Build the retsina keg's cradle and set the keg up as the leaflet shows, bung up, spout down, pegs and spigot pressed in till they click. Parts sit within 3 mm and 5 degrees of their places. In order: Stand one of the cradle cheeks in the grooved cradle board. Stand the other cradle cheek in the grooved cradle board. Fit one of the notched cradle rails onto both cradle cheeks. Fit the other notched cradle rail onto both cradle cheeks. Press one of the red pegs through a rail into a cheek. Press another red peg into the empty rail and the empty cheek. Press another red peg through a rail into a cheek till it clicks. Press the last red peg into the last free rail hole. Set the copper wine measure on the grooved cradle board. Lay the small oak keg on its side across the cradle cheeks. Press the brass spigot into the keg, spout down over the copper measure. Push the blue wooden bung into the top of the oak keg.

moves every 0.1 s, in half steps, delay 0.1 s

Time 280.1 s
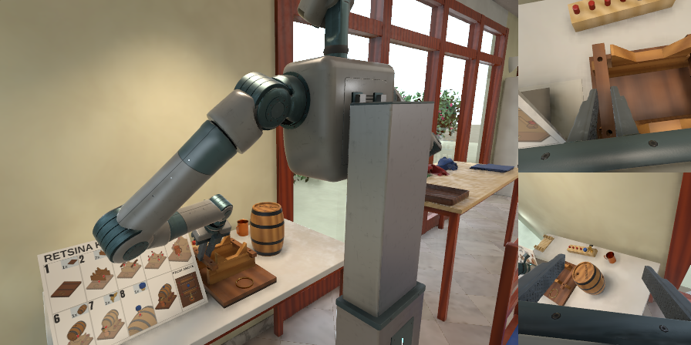C512 R579514593420559513543540581128e674541555 L445635499468586540578500562021e426566399

hold
hold
L501498496502500501500
L502500494503500503500
hold
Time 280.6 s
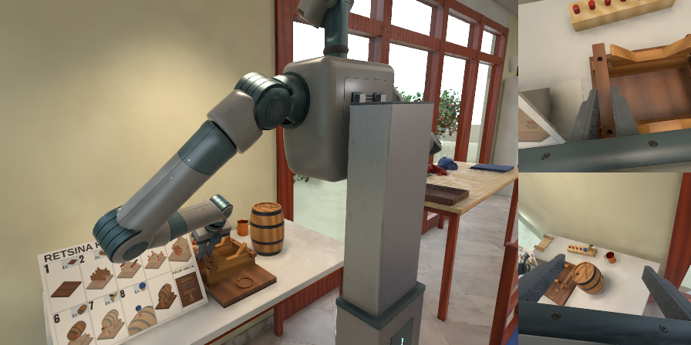C512 R579514593420559513543540581128e674541555 L445635499468586540578500563021e426566399

L502500494
L501500496
L500504497
L501508498
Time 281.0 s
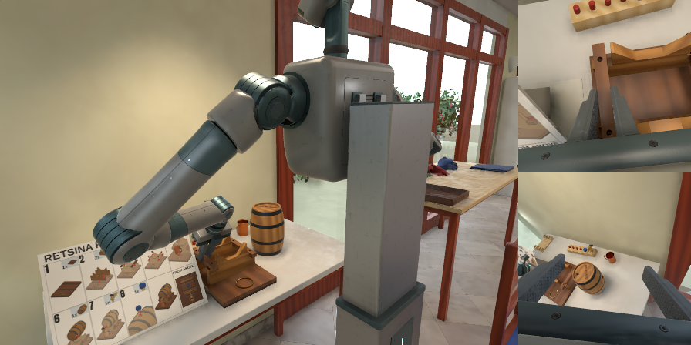C512 R579514593420559513543540581128e674541555 L446636498467585541578500563021e426566398

L501510498
L501510498
L500510497
L500512497
